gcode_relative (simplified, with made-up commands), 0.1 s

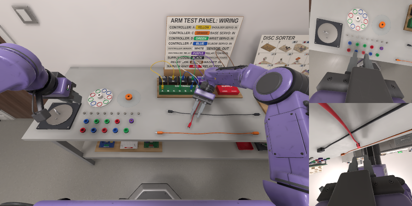R 474 -203 65, -71 42 -57, -51 -86 0, 21. L 422 290 244, 37 0 -93, 0 -100 0, 21. Head 0 52. Camera 126 0 596, 62 0 -78, 0 -100 0

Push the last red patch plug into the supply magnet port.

T1 G91 G1 X-0.3 Y0.0 Z-0.2 A0.0 B0.3 C-0.1 S20.7
